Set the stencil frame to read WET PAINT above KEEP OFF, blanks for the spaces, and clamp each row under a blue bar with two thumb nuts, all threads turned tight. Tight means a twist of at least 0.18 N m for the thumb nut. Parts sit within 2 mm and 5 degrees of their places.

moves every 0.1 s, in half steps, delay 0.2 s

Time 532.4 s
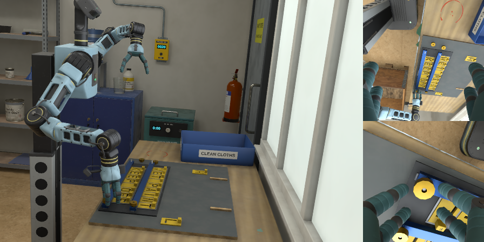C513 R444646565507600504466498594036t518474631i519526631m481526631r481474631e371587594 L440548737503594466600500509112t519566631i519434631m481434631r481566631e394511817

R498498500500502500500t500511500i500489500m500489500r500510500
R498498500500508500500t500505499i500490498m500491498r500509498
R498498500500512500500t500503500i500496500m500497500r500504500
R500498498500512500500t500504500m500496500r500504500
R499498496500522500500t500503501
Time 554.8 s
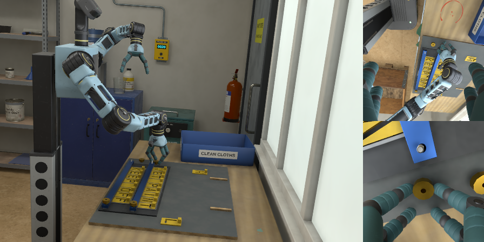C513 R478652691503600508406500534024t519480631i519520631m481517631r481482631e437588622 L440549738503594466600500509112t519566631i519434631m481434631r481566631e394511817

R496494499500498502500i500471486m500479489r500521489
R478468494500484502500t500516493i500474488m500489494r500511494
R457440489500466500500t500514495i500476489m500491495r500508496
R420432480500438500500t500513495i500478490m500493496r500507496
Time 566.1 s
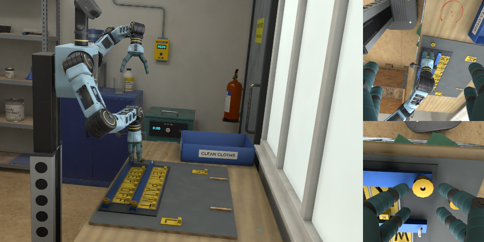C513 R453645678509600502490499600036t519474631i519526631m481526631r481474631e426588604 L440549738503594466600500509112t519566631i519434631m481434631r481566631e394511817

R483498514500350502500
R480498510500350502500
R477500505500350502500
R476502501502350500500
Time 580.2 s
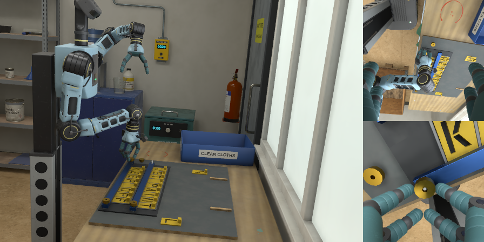C513 R444646680492600503451499413027t518480630i519523631m481509628r481490628e382606643 L440549738503594466600500509112t519566631i519434631m481434631r481566631e394511817

R494496481500390500500m500509502e546504429
R497496476500372500500r500495501e556500416
R498498474500364502500e562494415
R505500474500362502500e562488419
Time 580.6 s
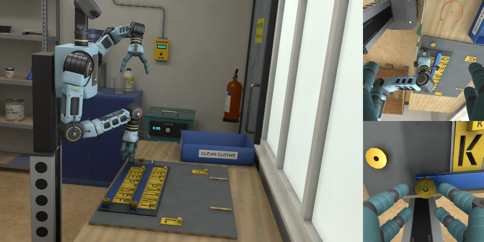C513 R444646678492600499495498400037t518474631i519527631m481524631r481477631e386607637 L440549738503594466600500509112t519566631i519434631m481434631r481566631e394511817

R508500478500362502500m500501500r500499500e564482425
R512500481500362502500r500499500e564478429
R515500484500360502500e566472435
R518498488500360502500
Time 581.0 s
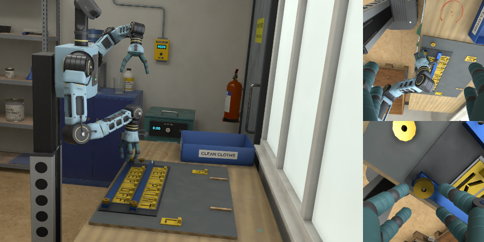C513 R445646674495600493566498425036t518474631i519527631m481525631r481475631e396606623 L440549738503594466600500509112t519566631i519434631m481434631r481566631e394511817

R519498492500360502500
R520500496500362502500
R518500500500362502500
R519502504500362502500
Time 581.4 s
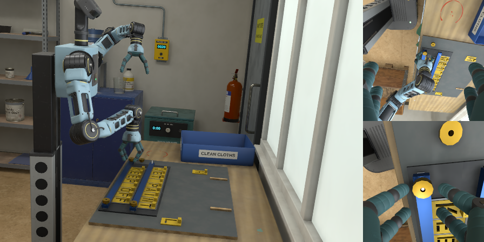C513 R448646673501600491600499494036t518474631i519526631m481526631r481474631e407601614 L440549738503594466600500509112t519566631i519434631m481434631r481566631e394511817

R516502507502364500500
R514504509502374500500
R510502510502392500500
R506502507500428500500
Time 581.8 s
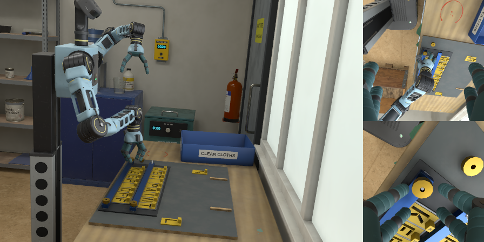C513 R451646674507600494576499565036t518474631i519526631m481526631r481474631e416595608 L440549738503594466600500509112t519566631i519434631m481434631r481566631e394511817

hold
hold
hold
hold
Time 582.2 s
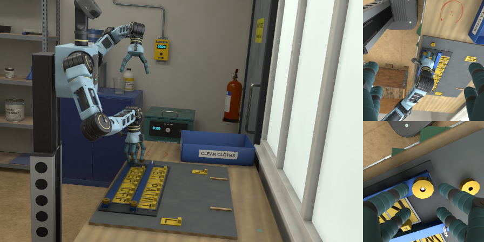C513 R453647675509600497545499589036t518474631i519526631m481526631r481474631e420592605 L440549738503594466600500509112t519566631i519434631m481434631r481566631e394511817

hold
R498498498500506500500t500512500i500488500m500489500r500511500
R498498498500512500500
R498498498500512500500t500504499i500496499m500495499r500504499
R498500498500514500500t500509496i500487495m500487495r500512495
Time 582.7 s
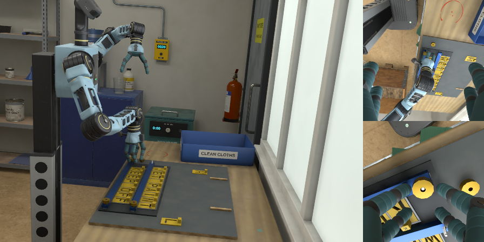C513 R453646675509600497546499589025t518480632i519521631m481521631r481479631e420592605 L440549738503594466600500509112t519566631i519434631m481434631r481566631e394511817

R497500497500532500500t500517492i500476488m500478489r500522489
R494498493500552500500t500521490i500471485m500474486r500526486
R492498491500566500500i500471484
R490498492500568500500i500472486m500485492r500515492
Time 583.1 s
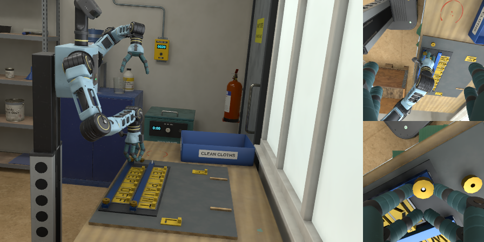C513 R452647674508600496556499583019t518482631i519518630m481505626r481494626e419593606 L440549737503594466600500509112t519566631i519434631m481434631r481566631e394511817

R490498494500562500500t501519491
R493498495500556500500
R491498496500560500500
R489498496500566500500
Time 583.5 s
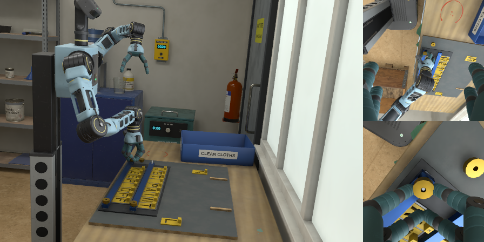C513 R451647673506600493582499558019t518482630i519517630m481505626r481494626e416595607 L440548737503594466600500509112t519566631i519434631m481434631r481566631e394511817

R489496496500572498500e477516515
R487498497500574498500e477516515
R487498499500576498500
R488498501502576500500
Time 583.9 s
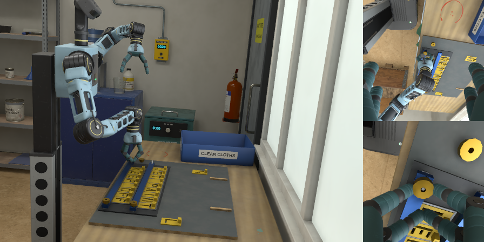C513 R449647672503600492597499525019t519482630i519517630m481505626r481494626e412598610 L440549737503594466600500509112t519566631i519434631m481434631r481566631e394511817

R488498501502576500500
R488498503500576500500
R488498503500576500500
R489498504500576500500
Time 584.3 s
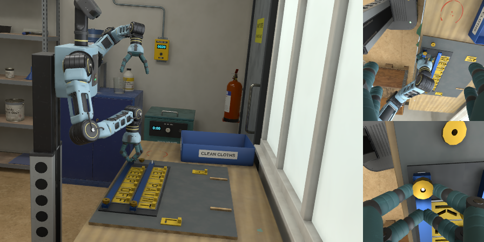C513 R447647672500600492598499483019t519482630i519517630m481505626r481494626e407601613 L440548737503594466600500509112t519566631i519434631m481434631r481566631e394511817

R489498504500576500500
R489498504500576500500
R489498504500576500500
R491498506500574498500i500472485m500485491r500515491
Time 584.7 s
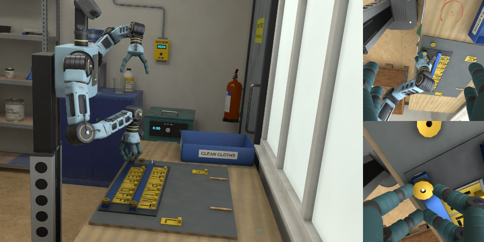C513 R446647673496600492583499444018t518482630i519517630m481505626r481494626e401603618 L440549738503594466600500509112t519566631i519434631m481434631r481566631e394511817

R493498506500562498500
R499500496500490500500
hold
hold
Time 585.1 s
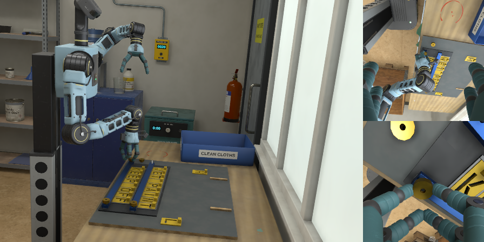C513 R444647674493600494557499418019t518482630i519517630m481505626r481494626e396606623 L440549738503594466600500509112t519566631i519434631m481434631r481566631e394511817

hold
hold
R498498498500506500500t499520491i500470483m500483489r500517490
R498498500500514500500
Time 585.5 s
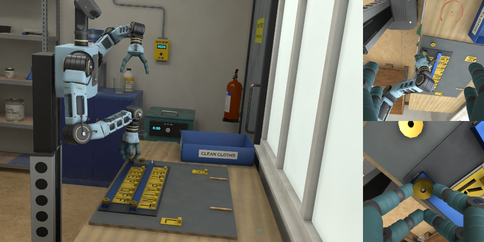C513 R445647674494600493569499427018t519482630i519517630m481505626r481494626e397605621 L440549738503594466600500509112t519566631i519434631m481434631r481566631e394511817

R496500501500526500500t500521491r500517489
R495500503500536500500i501469483
R495498503500544500500i501469483
R493498506500548500500
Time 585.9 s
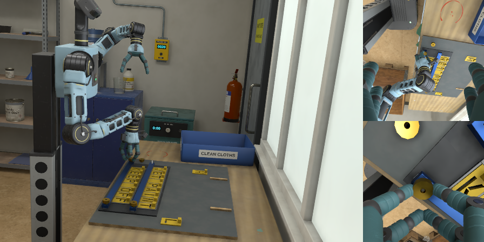C513 R445647674493600494562500422018t518482630i519517630m481505626r481494626e396605623 L440549738503594466600500509112t519566631i519434631m481434631r481566631e394511817

R495500505500550500500
R495500505500548500500
R495500505500540498500
R497500503500530498500e490502510
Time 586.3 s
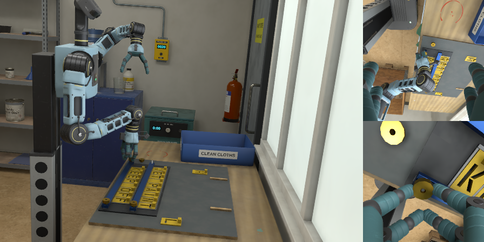C513 R444647675492600496540500408019t518482630i519517630m481505626r481495626e393606627 L440549738503594466600500509112t519566631i519434631m481434631r481566631e394511817

R497498503500522500500
R498500498500496500500
hold
hold
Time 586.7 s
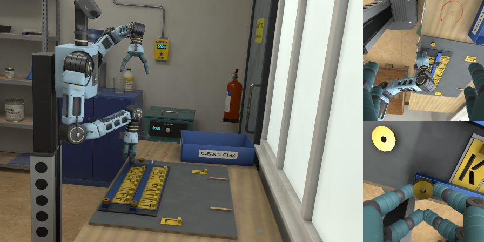C513 R444647676492600497525499403019t518482630i519517630m481505626r481495626e391607629 L440549738503594466600500509112t519566631i519434631m481434631r481566631e394511817

hold
hold
R500500498500496500500t501515494i500477489m500488493r500512493
R499500496502490500500t500504498i500493497m500496498r500504498
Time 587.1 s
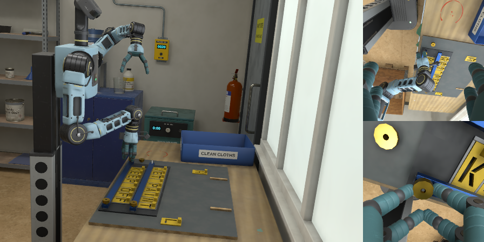C513 R444647675492600497531499405019t518482630i519517630m481505626r481495626e391607628 L440549738503594466600500509112t519566631i519434631m481434631r481566631e394511817

Rt500499500i500501500m500501500r500499500
Rt500497500i500503500m500503500r500497500
Rt500495500i500505500m500506501r500494501
Rt500487500i500513500m500518503r500482503
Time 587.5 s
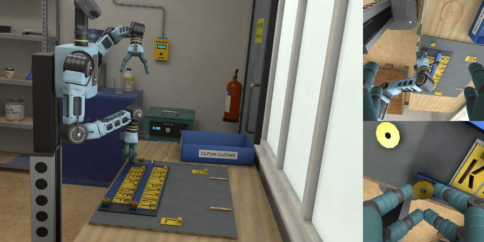C513 R444647675492600497535500406022t518480630i519519630m481507626r481493626e392607627 L440549738503594466600500509112t519566631i519434631m481434631r481566631e394511817

Rt501489501i500510501m500520504r500481504
Rt501494501m500517504r500484504
Rm500510502r500490502
hold
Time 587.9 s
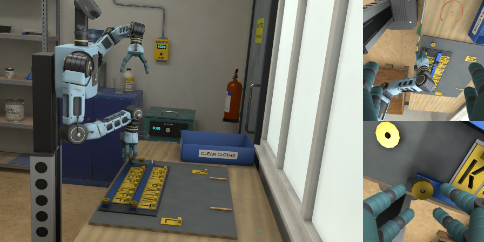C513 R444647675492600497535500406044t518469631i519529631m481523630r481477629e392607627 L440549738503594466600500509112t519566631i519434631m481434631r481566631e394511817

Rm500503500
R498496500500498500500
R502478502500486500500
R507462505500468500500
R514462509500442500500
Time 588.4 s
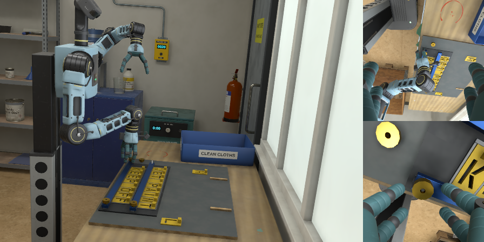C513 R444647675492600497535500406045t519469631i519530631m481530631r481470631e392607627 L440549738503594466600500509112t519566631i519434631m481434631r481566631e394511817

R519474514500418500500e568490483
R523486520500400502500e575486478
R525494519500392502500
R525498519500390500500
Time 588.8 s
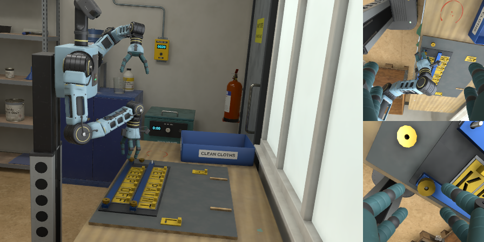C513 R446642677493600495558500419046t519469631i519531631m481531631r481470631e398606626 L440549738503594466600500509112t519566631i519434631m481434631r481566631e394511817

R525500519500390500500
R525500521500390500500
R525498521500388502500
R527498521502388502500
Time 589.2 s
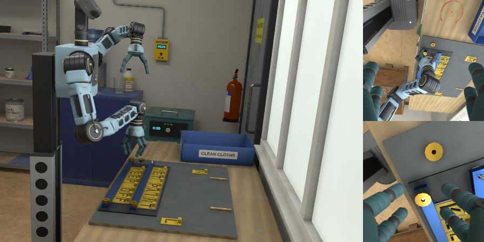C513 R450641680497600491594499467046t519469631i519531631m481531631r481470631e410603623 L440549738503594466600500509112t519566631i519434631m481434631r481566631e394511817

R527498519502388502500
R527500519502388500500
R527500519500388500500
R525498519500388500500
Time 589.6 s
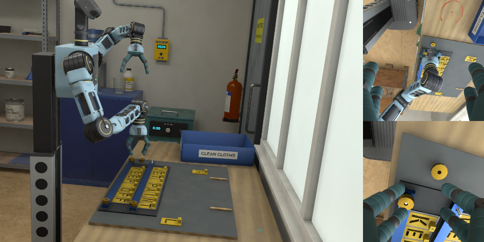C513 R455641684502600491596500529046t519469631i519531631m481531631r481470631e420599621 L440549738503594466600500509112t519566631i519434631m481434631r481566631e394511817

R527498519500390500500
R527500521502390502500
R525504519502394502500
R520520516500410500500
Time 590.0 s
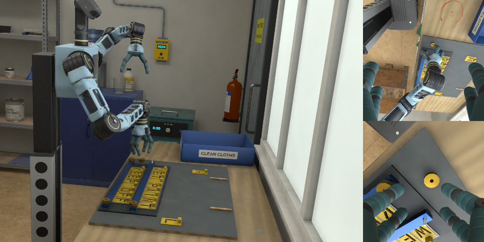C513 R459641688507600494560500580046t519469631i519531631m481531631r481470631e428594620 L440549738503594466600500509112t519566631i519434631m481434631r481566631e394511817

R515532511500432500500
R509530504500460500500
R502518502502480500500
hold
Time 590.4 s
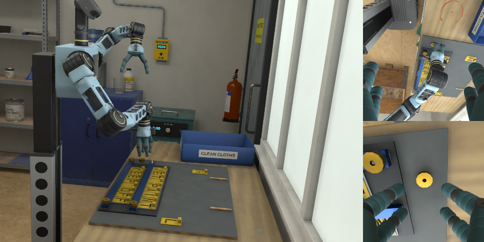C513 R463644691509600498512501599046t519469631i519531631m481531631r481470631e433590619 L440549738503594466600500509112t519566631i519434631m481434631r481566631e394511817

hold
hold
hold
R498514500500496500500t500505500i500495500m500495500r500505500
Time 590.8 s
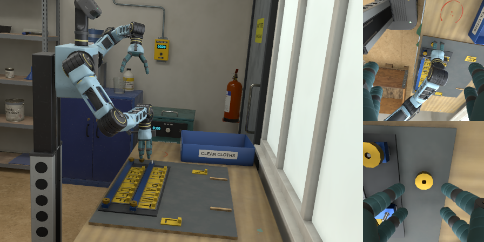C513 R464646691509600500503500600046t519469631i519531631m481531631r481470631e433590619 L440549738503594466600500509112t519566631i519434631m481434631r481566631e394511817

R498526500500492500500
R498534500500492500500t500505500i500495500m500495500
R498530498500494500500r500503500
R498520498t500508498i500488497m500488497r500512497
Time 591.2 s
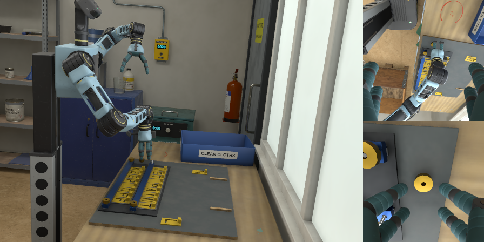C513 R464648691509600500501500600038t519473631i519527631m481527631r481473631e433590619 L440549738503594466600500509112t519566631i519434631m481434631r481566631e394511817

Rt500503499i500495499m500496499r500504499
Rt500507498i500489497m500489497r500510497
Rt500497501i500505501m500504501r500496501
Rr500495502
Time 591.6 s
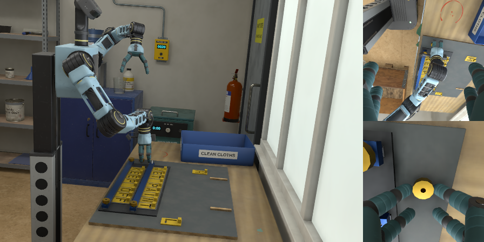C513 R464652691509600500499500600025t519479630i519520630m481520630r481480629e432591620 L440549738503594466600500509112t519566631i519434631m481434631r481566631e394511817

Ri500507502
Rt500504501i500497501m500498501r500502501
R498500498t500504500i500496500
Rt500505500i500494500r500505500
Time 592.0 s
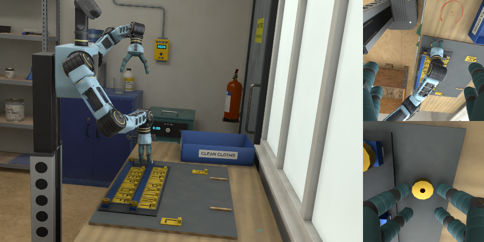C513 R464652691509600500499500600032t519476631i519524631m481523630r481477631e432591620 L440549738503594466600500509112t519566631i519434631m481434631r481566631e394511817

Rt500505500i500495500m500496500r500505500
Rt500501500i500498500m500499500r500501500
Rt500509496i500486494m500487495r500513495
Rt500517493i500474488m500476489r500523489
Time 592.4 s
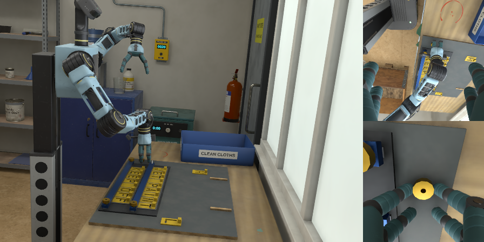C513 R464652691509600500499500600022t519481632i519519632m481518631r481483631e432591620 L440549738503594466600500509112t519566631i519434631m481434631r481566631e394511817

Rt500518492i500472486m500475488r500524488
R502494498t500518493i500473487m500485492r500515492
R513468485t500516494i500475489m500489495r500511495
R532442467500498500500t500515494i500476489m500490495r500510495
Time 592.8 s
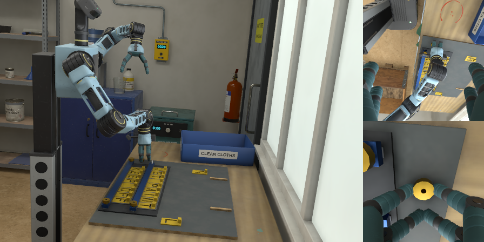C513 R464652691509600500499500600019t519483630i519518631m481506626r481495626e432591620 L440549738503594466600500509112t519566631i519434631m481434631r481566631e394511817

R560432438500496500500t500514495i500477490m500491496r500509496
R582440417500494500500
R582460417500494500500t500513495i500478491m500492496r500508496
R567478432t500513496i500479492m500493497
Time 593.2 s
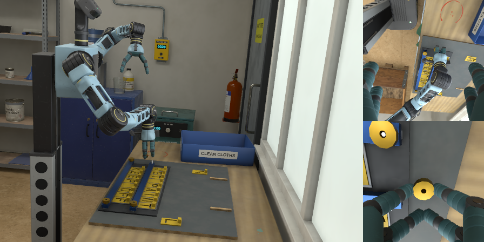C513 R470644686509600500498500600019t519483630i519518631m481506627r481494627e434588616 L440549738503594466600500509112t519566631i519434631m481434631r481566631e394511817

R540490459r500507497
Rt500512496i500480492
Rm500494497r500506497
Rt500511496i500482493m500495498r500505498
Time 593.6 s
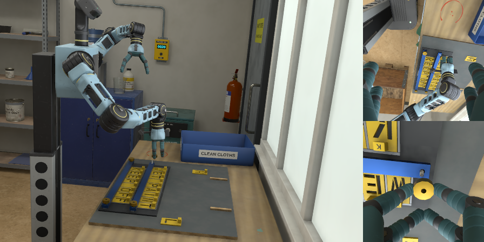C513 R480640676509600501495500600019t519483631i519518631m481506627r481494627e436583610 L441549737503594466600500509112t519566631i519434631m481434631r481566631e394511817

Rt500510496i500483493m500496498r500504498
Rt500510497i500483494m500497499r500503499
R495502497t500509497i500484494
R487506499m500497499r500503499
R481512498502500502500
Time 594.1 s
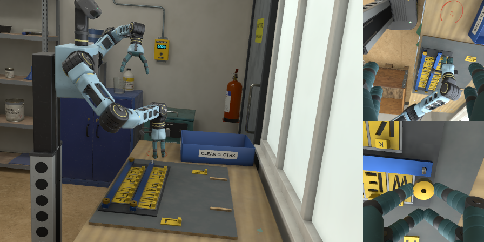C513 R481640675509600501496500600019t519482631i519518631m481507627r481494627e436583610 L440549738503594466600500509112t519566631i519434631m481434631r481566631e394511817

R479514498m500497499r500503499
R484512499
hold
hold
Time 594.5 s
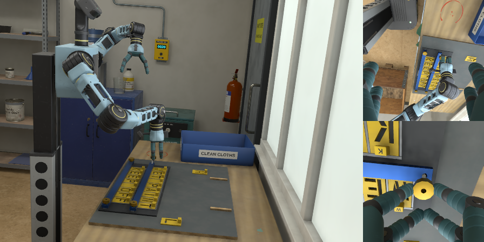C513 R478642675508600501496499600020t519482631i519518631m481507628r481494628e435583609 L440549738503594466600500509112t519566631i519434631m481434631r481566631e394511817

R496500499i500485495m500498499r500502499
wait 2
Rt500508498
R498502498
R500504498
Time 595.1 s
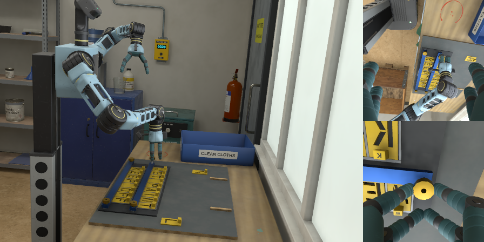C513 R478643675508600502496499600020t519482631i519518631m481507628r481493628e434584608 L440549738503594466600500509112t519566631i519434631m481434631r481566631e394511817

R500508498
R498508500i500487495m500499499r500501499
R498510498
R498512498t500508498i500488496m500500499r500499500
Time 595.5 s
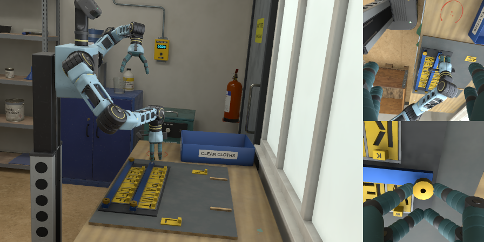C513 R478643675508600502496499600020t519482631i519518631m481507628r481493628e434584608 L440549738503594466600500509112t519566631i519434631m481434631r481566631e394511817

R498512498m500500501
R498510498
hold
R498502498t500507497m500500499
